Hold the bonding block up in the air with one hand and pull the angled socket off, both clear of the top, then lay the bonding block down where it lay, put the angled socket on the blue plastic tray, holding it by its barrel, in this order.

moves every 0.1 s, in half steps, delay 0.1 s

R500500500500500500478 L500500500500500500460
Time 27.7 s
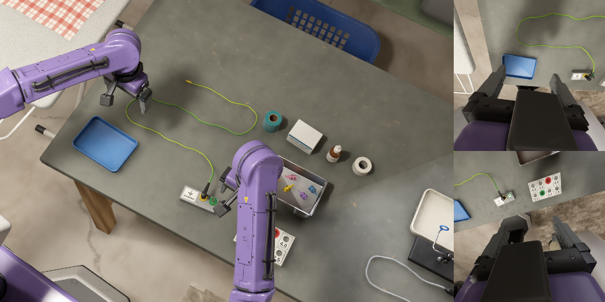C567 R535798342500600500583500445094e528777265 L467818412500600500583500445094e396758367

R500504502502496500500 L501498496500500500460
R499512504506490501500 L502496492498500498460
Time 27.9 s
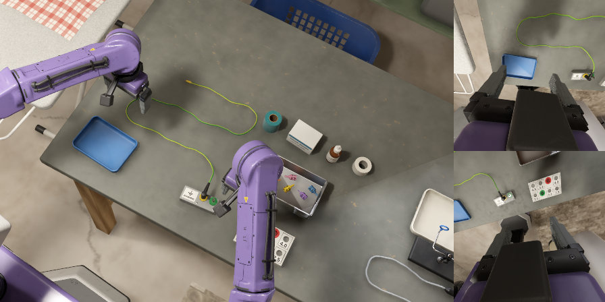C567 R535798342500600500584500445072e528777265 L467818412500600500583500445076e396758367

R500522508511480504500 L503496486498498498461
R500530510517472506500 L503494484498498498500
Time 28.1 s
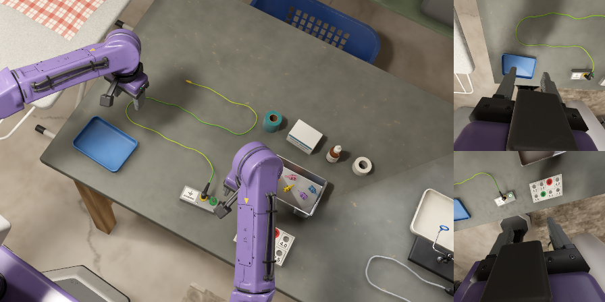C567 R535800342500600502585501448072e529778265 L467817411501600500583499445038e396758367

R499536512521466507500 L504494482498498498500
R499538514523464507500 L504494480499498496500
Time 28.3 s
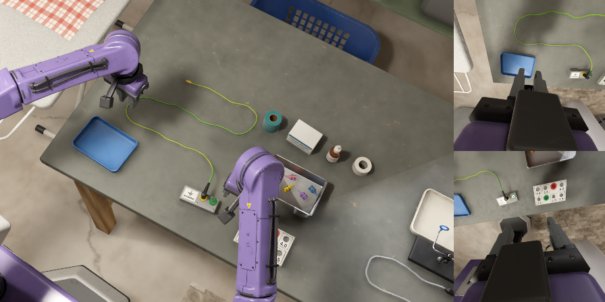C567 R535802343497600507590506456072e530781263 L467817410501600499584498445022e395757366

R499540516523462507500 L505494478497498495500
R497540516523462507500 L505492477497498495500
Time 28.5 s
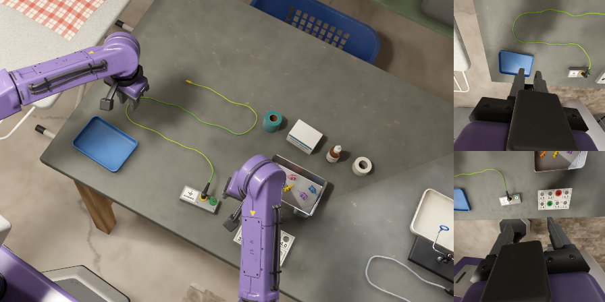C567 R535806344494599514594510467072e532785261 L468816408503600499584497446022e395756365

R497540516523462507500 L506490473497498495500
R497540514523462507500 L508490471497496493500
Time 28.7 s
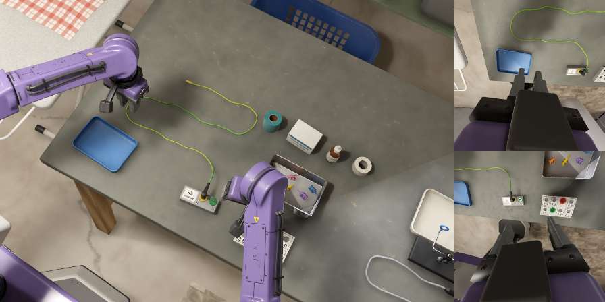C567 R535810346490598519597514480072e533788259 L468816406504600498584495447022e394755365

R497540514523462507500 L509488467497496493500
R495538513523462507500 L507488465495496493500
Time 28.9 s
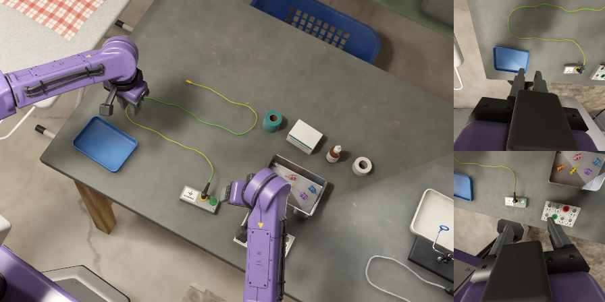C567 R535813347485596525598517492072e534792257 L469815403506600497585493448022e393754364

R495538513523464507500 L507488465495496493500
R493538513523462507500 L507488465495496493500
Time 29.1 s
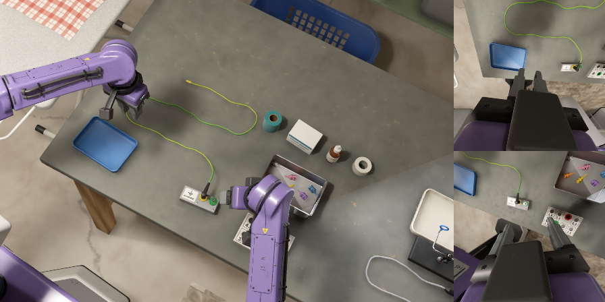C567 R534817348480594529598519505072e534795255 L470814400508600496585491449022e392752362

R494540511523462507500 L509488465495496493500
R494540511523462507500 L510486463495498493500
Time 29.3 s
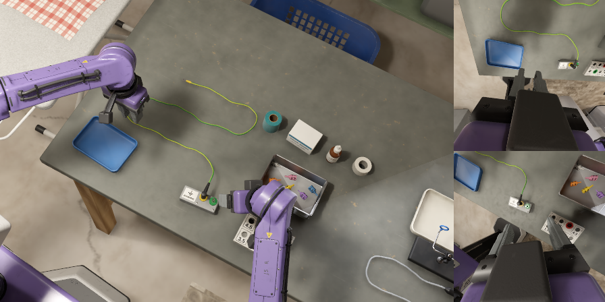C567 R534820350474591533596521518072e535797254 L470813397511599495586488450022e391751361

R494540511523462507500 L509488465495498493500
R493538513523462507500 L507488465497496493500
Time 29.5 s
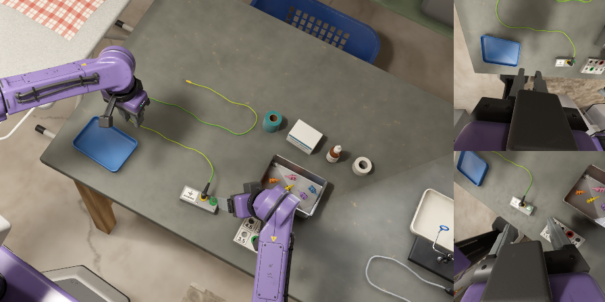C567 R533824350468588536593521531072e535799252 L471812394513599494586486451022e390750360

R493538513523462507500 L507488465497496493500
R492538510523464507500 L510486463495496493500
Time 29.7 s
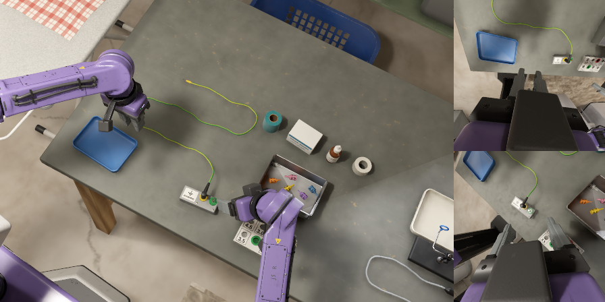C567 R533827352462585538588520543072e535801252 L472811391515599493586484452022e389749359

R492538509523464507500 L510488463495496493500
R492538509521462507500 L507488467495496493500
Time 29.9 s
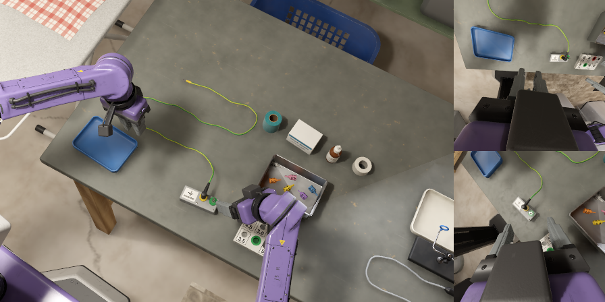C567 R532831353456581539582519554072e535803252 L473809388517598492586481453022e388748357

R490538510521462507500 L507488469
R488538510523462507500 L506488471497498495500
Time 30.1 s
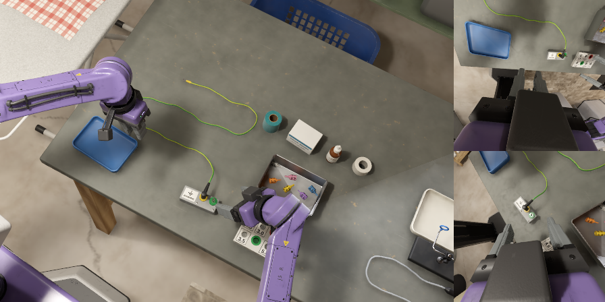C567 R531834353450577538575516565072e535804252 L474809385519598491587479454022e387747356

R488538510523462507500 L508490473497498495500
R488538508523462509500 L507492477497498495500
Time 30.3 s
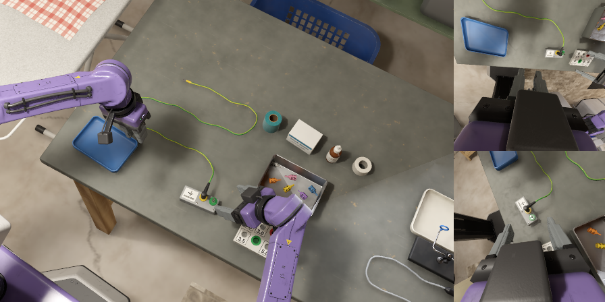C567 R530838354444574537566513574072e536806254 L474807382521597491586478455022e386746355

R486538507521464508500 L504494480497498495500
R484536507521464507500 L504494482497498495500
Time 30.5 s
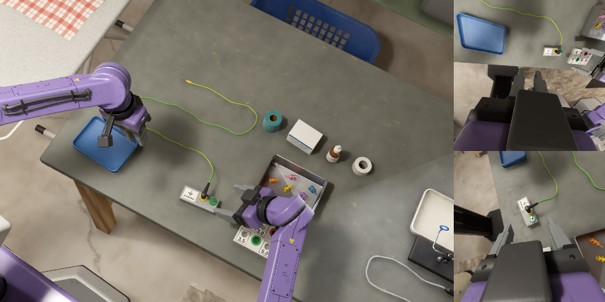C567 R529841355437570535557509582072e536807256 L475807380522597490586476456022e386745354

R485532505519468506500 L503494484
R487526503518474504500 L503494484498498498500
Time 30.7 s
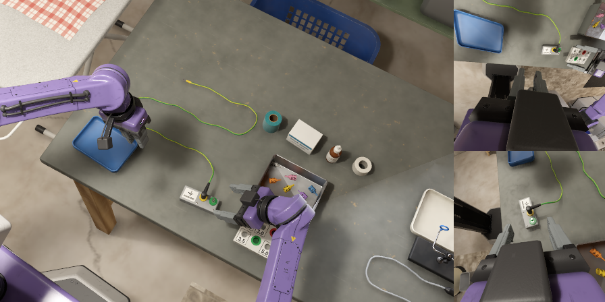C567 R528844356432566532547505588072e536809258 L475806378523597489586474457022e385745353

R491516502512482502500 L502496488
hold
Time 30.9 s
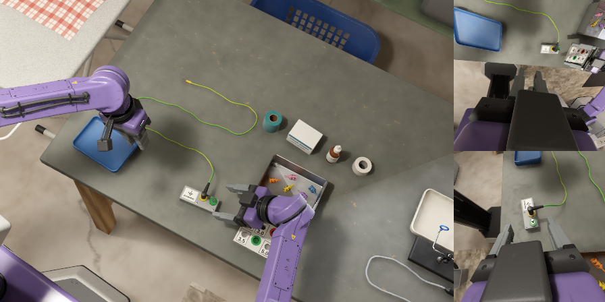C567 R527846356429564530540501592072e536810260 L476806377524596489586474457022e385745353

R498502502
hold
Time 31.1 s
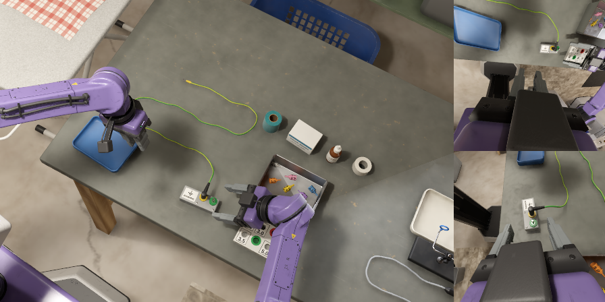C567 R526847356428563529538500593072e536810261 L476806377524596489587473457022e384744352

hold
R498502500 L500500498
R493508503 L505502497498500498500
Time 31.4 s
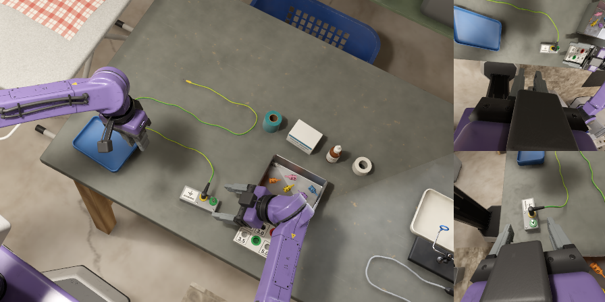C567 R526847356428563529538500593072e536810262 L476806377524596489586473457022e384744352

R485518505 L511506494
R476530509 L518510494499498496500
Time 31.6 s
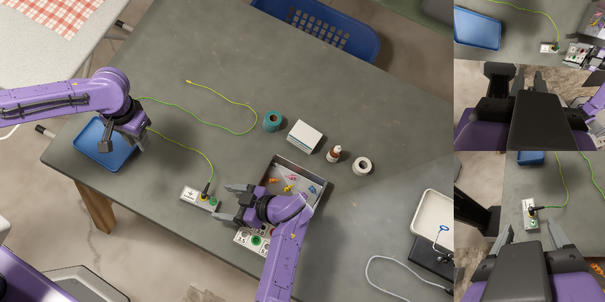C567 R526847356428563529538500593072e536810261 L476806376525596489586473457022e384744352

R468540514 L520514492499498496500
R466542515 L522514492497498495500
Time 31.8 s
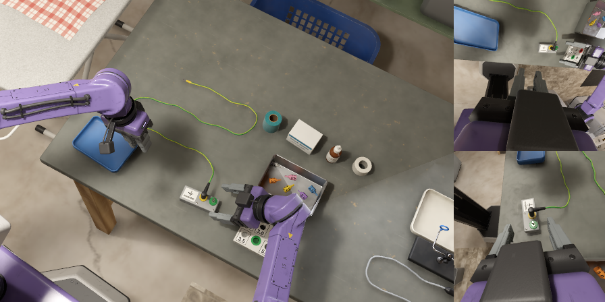C567 R524850357428563529538500593072e536811262 L477807376526596489586472458022e385745352

R464540515 L522516490497498495500
R468534514e499518506 L524514491497498495500
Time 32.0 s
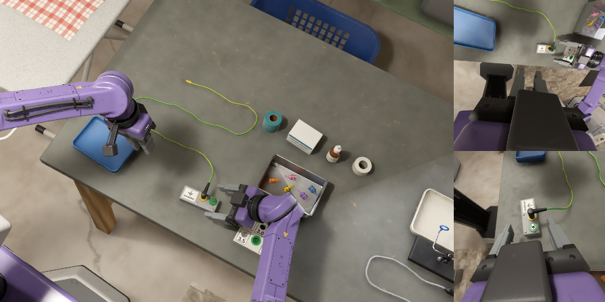C567 R521854358428563529537500593072e536812262 L479808375527596488586471459022e386745353

R471528510e499520506 L522514490499498496500
R480520508e499512504 L520512492499498496500
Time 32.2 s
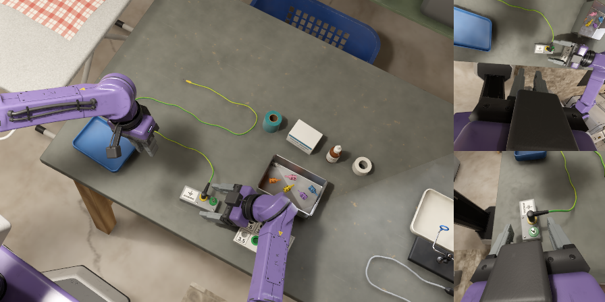C567 R518857359428563529537500593072e536814263 L481809374528595487586469459022e388746353

R485514505e500506502 L518510494499498496500
R489508504 L511506496498498498500
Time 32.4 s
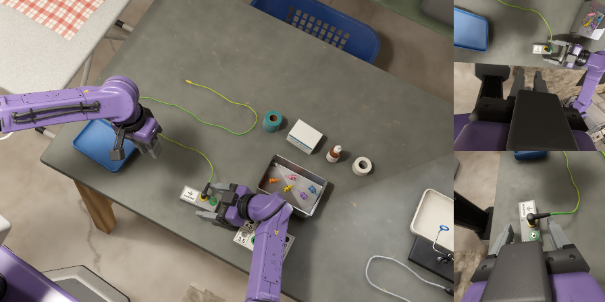C567 R516859360428563529538500593072e536815263 L483810374529595487586468460022e389746353

hold
hold
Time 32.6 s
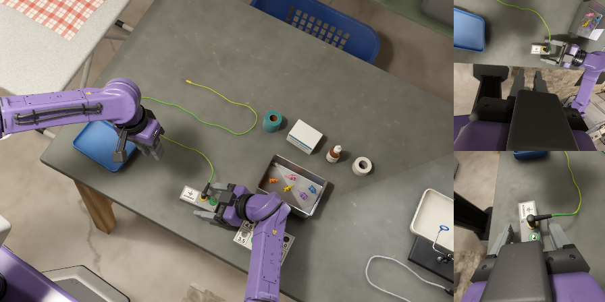C567 R515860361428563529538500593072e536816263 L485811373530594487586467461022e390747353

hold
R500500500500500500460
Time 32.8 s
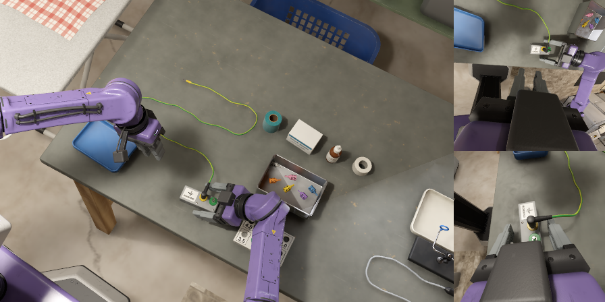C567 R515860361428563529538500593072e536816263 L485811373530594487586467461022e390747353

R500500500500500500460
R500500500500500500460
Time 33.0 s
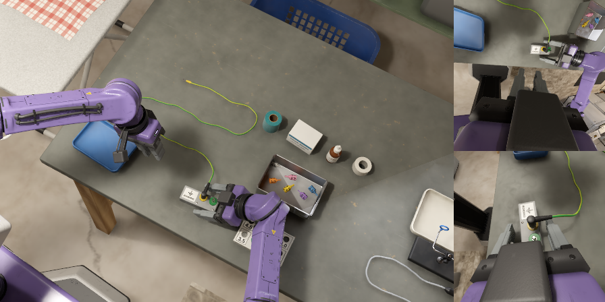C567 R515860361428563529538500593051e536816263 L485811373530594487586467461022e390747353

R500500500500500500461
R500498500 L500500498
R498484502498500498500 L507504495
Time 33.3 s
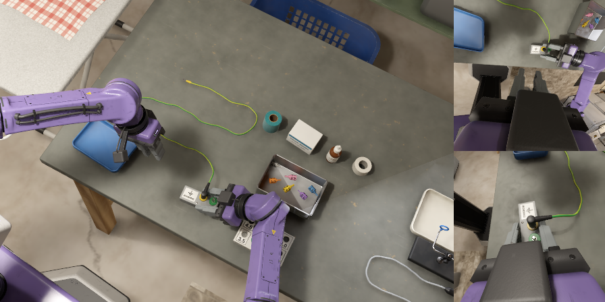C567 R515860361428563529538500593039e536816263 L485811373531594487586467461022e390747353

R495468503497500493500 L516508491498498498500
R489446506493500484500 L525514489497498495500
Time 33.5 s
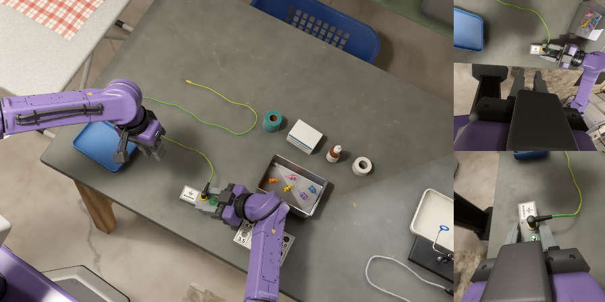C567 R515859361429564529538500593039e536815263 L486812373531594487586467461022e390747353

R480430506490500478500 L529516488497498493500
R473422511488500471500 L533520487497498493500
